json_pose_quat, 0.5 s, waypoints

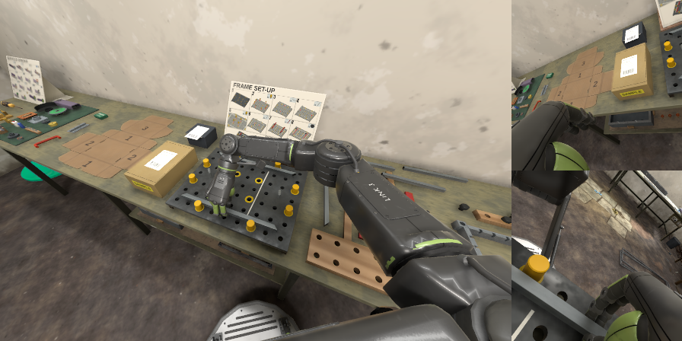R 435 32 878, -2 4 -100, -85 53 4, 10, tips 14 34 125, 23 59 125, 6 59 126, -10 43 56, -22 42 51. L 303 432 1178, 0 0 -100, -100 0 0, 96, tips 15 12 123, 21 -106 124, 4 -106 125, -13 -107 122, -28 -104 102. Base. Head -10 45. Camera 102 -11 1387, 70 -13 -71, -18 -98 0
{"right": {"position": [0.435, 0.032, 0.878], "rotation": [0.000, -0.486, 0.874, 0.020], "gripper": 0.010, "thumb": [0.014, 0.034, 0.125], "index": [0.023, 0.059, 0.125], "middle": [0.006, 0.059, 0.126], "ring": [-0.010, 0.043, 0.056], "little": [-0.022, 0.042, 0.051]}, "left": {"position": [0.303, 0.432, 1.178], "rotation": [0.000, 0.707, -0.707, 0.000], "gripper": 0.096, "thumb": [0.015, 0.012, 0.123], "index": [0.021, -0.106, 0.124], "middle": [0.004, -0.106, 0.125], "ring": [-0.013, -0.107, 0.122], "little": [-0.028, -0.104, 0.102]}, "base": [0.000, 0.000, 0.000], "head": [-0.176, 0.784]}

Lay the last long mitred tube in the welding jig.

{"right": {"position": [0.434, 0.032, 0.875], "rotation": [0.001, -0.486, 0.874, 0.020], "gripper": 0.000, "thumb": [0.014, 0.035, 0.125], "index": [0.023, 0.058, 0.125], "middle": [0.006, 0.058, 0.126], "ring": [-0.010, 0.044, 0.056]}, "left": {"position": [0.303, 0.431, 1.178]}, "head": [-0.175, 0.784]}
